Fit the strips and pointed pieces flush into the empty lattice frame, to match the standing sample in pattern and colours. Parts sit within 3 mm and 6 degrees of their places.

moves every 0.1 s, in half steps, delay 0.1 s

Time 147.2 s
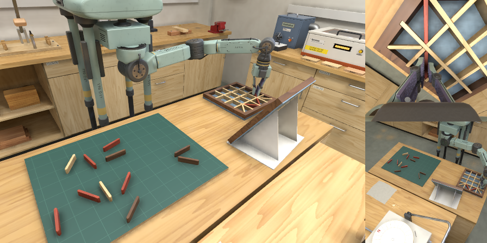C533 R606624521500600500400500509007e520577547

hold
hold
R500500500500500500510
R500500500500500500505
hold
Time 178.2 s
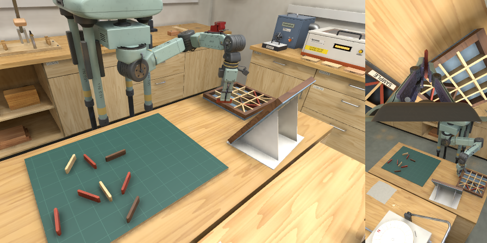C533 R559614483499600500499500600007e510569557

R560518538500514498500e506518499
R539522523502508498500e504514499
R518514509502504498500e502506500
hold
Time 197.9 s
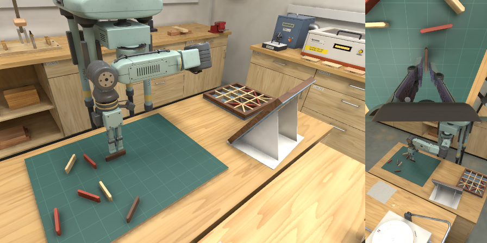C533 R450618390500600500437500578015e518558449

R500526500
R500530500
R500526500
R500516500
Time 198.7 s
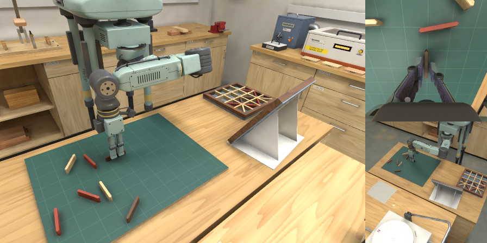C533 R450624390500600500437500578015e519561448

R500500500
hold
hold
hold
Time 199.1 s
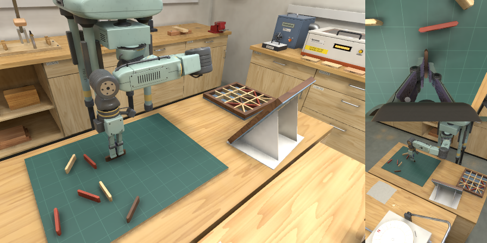C533 R450624390500600500437500578007e519561448

R500498500
R500480500e499488504
R505462505e498476513
R527452525500496500500e513474538
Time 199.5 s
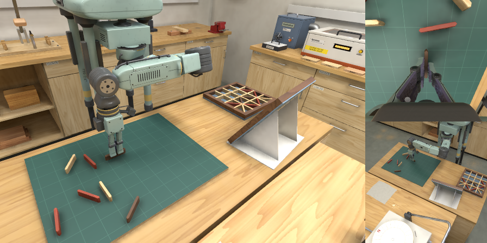C533 R450621390500600500437500578007e519561448

R550456548500492500500e531480567
R569470564500488500500e543492590
R577488573502488500500e546504601
R580498579502486502500e543514610
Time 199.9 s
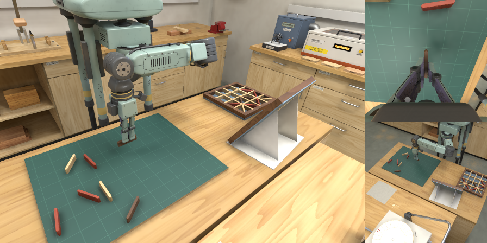C533 R461613401500600499432501573007e524556461

R582500578502486500500e536514615
R582500578502486500500e529516619
R580500579502486500500e521520620
R582500580502486500500e511524622
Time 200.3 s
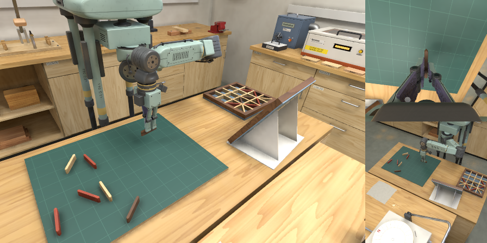C533 R477613418500600499425500566007e532560486

R582502580502486500500e503530622
R580502577502486500500e494530617
R580502577502486500500e485530617
R582500576502486500500e475522617
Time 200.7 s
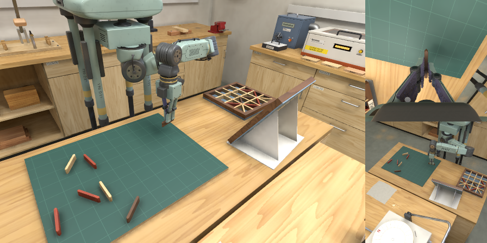C533 R494613434500600499419500558007e533566512

R580500577502486500500e458496614
R582500578502486500500e452496611
R580500579502486500500e450502601
R580500577502486500500e445490586
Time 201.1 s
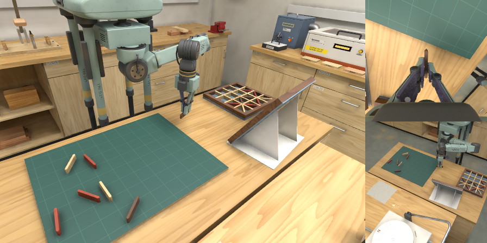C533 R511613451499600500413500550007e525568537

R580500577502488498500e443490578
R582500578500488498500e448506569
R582500578500486498500e448498559
R582500578502486500500e448480548
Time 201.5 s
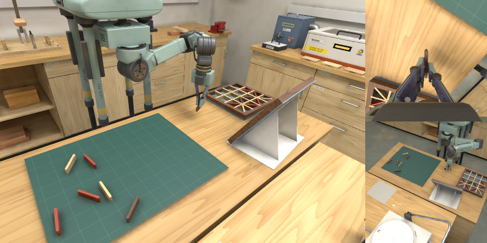C533 R528613467499600499409500541007e513568554

R582500578502486498500e456488539
R582500578500486498500e467504531
R582500578500486500500e476514525
R579500575502486500500e485508515
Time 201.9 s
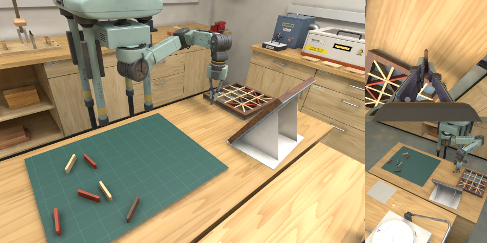C533 R545613484499600499405500532007e504567563

R579500575502486498500e488508512
R582500576502486498500e492508510
R582500578500486498500e497508505
R581502574502486498500e506506497
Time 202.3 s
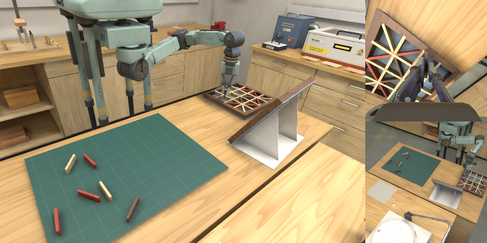C533 R562613501499600500402499522007e501569565

R579502575502486498500e513504492
R579504573502488500500e514504489
R574510567500488498500e514504489
R554518547502490498500
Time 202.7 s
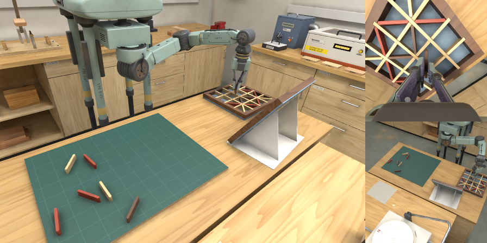C533 R578614517499600500401499512007e503570564

R534520528502494498500
R516514511
hold
hold
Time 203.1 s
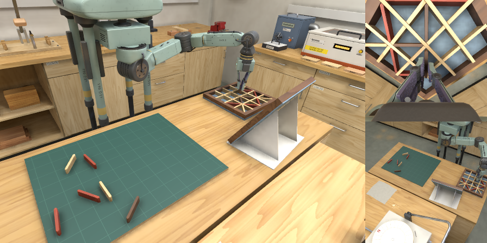C533 R584617523500600500400500509007e505572563

hold
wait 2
R500504500
R500508500
R500510500
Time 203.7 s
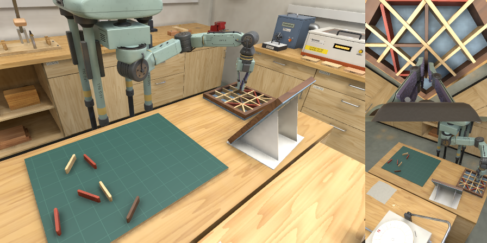C533 R584618523500600500400500509007e505573563

R500510500
R500510500
R500510500
R498510500
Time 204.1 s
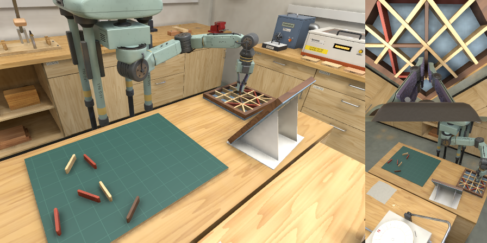C533 R584620523500600500400500509007e505574564

R498510500
R498510500
R500510500
R500512500
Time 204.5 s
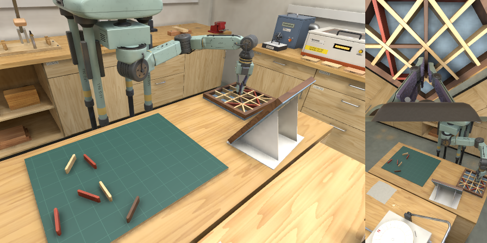C533 R584622523500600500400500509007e504575564

R500510500
R500506500
hold
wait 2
R500500500500500500510
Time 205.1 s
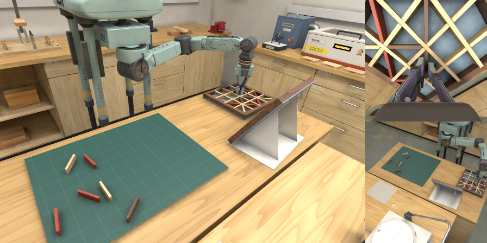C533 R584623523500600500400500509007e504576564

R500500500500500500505
hold
hold
hold
R500496500
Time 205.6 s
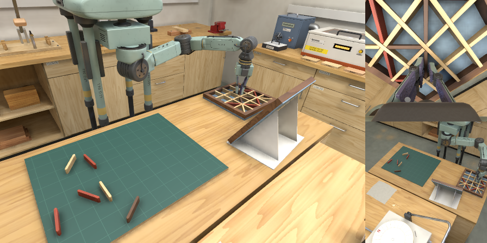C533 R584623523500600500400500509012e504576564

R500490500
R500484500
R497478496500500500503
R493472487e499480496
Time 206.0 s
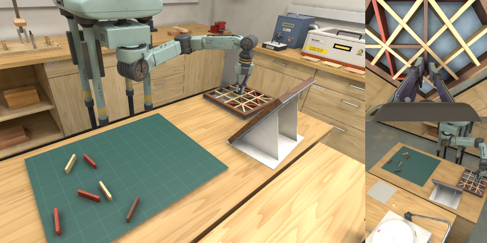C533 R583621523500600500400500509012e504575564

R482468471e497474496
R467472443500502500500e499480496
R453482421e501488496
R446492408e508492490
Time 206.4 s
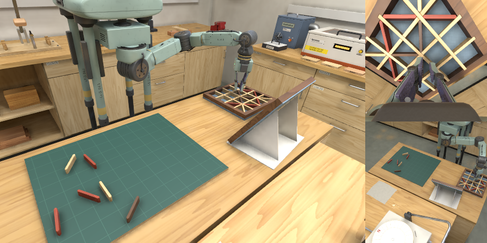C533 R579615514500600500400500509015e504571563

R444498409500502500500e512494488
R441500405e517494483
R441500405498502502500e520492478
R443500405498502502500e525492473
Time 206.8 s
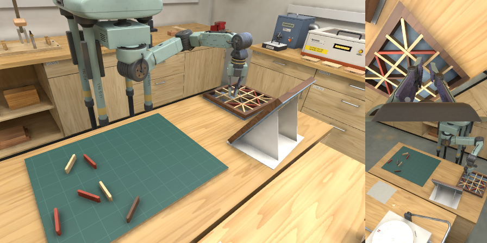C533 R567614494501600501401501510015e506569561

R443500405e527486469
R443500405498502500500e530488464
R443500405e533488457
R444500407500502500500e535488451
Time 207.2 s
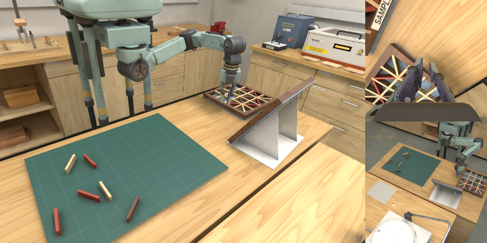C533 R555614474500600500401500512015e512567554

R441500405e536484444
R441500405498502502500e537486438
R443500403498502502500e536486434
R444500407498502500500e535486426
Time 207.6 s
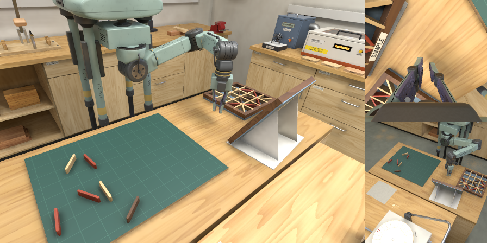C533 R543614454500600501401500513015e520563543

R444500407e531482425
R444500407498502500500e529486419
R443500405e526486412
R444500407500502500500e523490408
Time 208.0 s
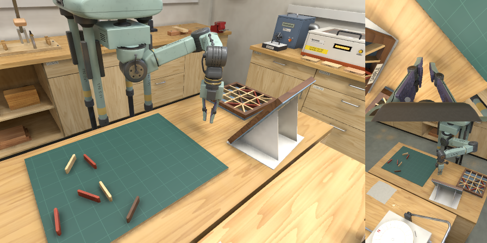C533 R531614434500600501401500514015e527560526

R444500407498504500500e517488405
R443500405e512488402
R443500405e506488401
R443500405500502500500e507506397
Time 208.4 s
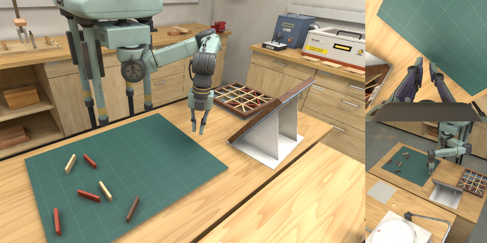C533 R520614414500600501401500516015e531557506

R441500405e506526393
R443500405498502500500
R444500407
R444500407498502500500
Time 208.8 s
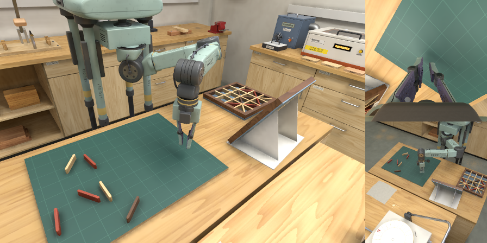C533 R508614394500600501401500517015e532560483

R444500407e469498400
R443500405500502498500e461496402
R444498407498502498500e456496405
R441500405498502500500e452506405
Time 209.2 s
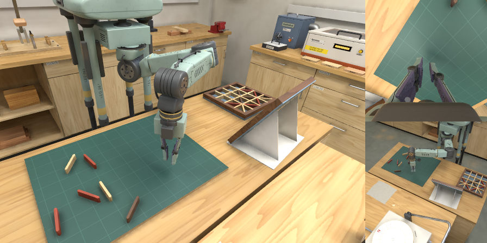C533 R496614374500600501402500518015e526560462

R444500407498502500500e446508408
R444502407e438508410
R446500406498502498500e431510415
R448504408e426514418
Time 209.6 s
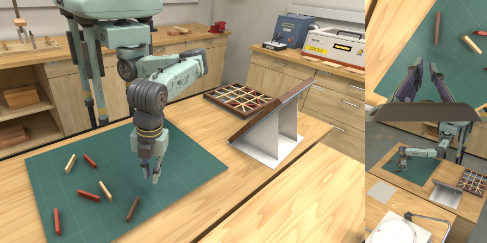C533 R484615354500600501402500519015e514561441

R455508423498502498500e435516437
R467514443e451514454
R483516466e473512475
R495510485e490506492
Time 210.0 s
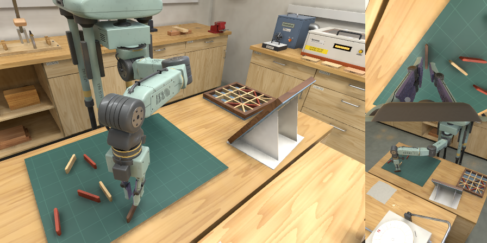C533 R475617340500600501402500521015e500564426

hold
hold
hold
hold
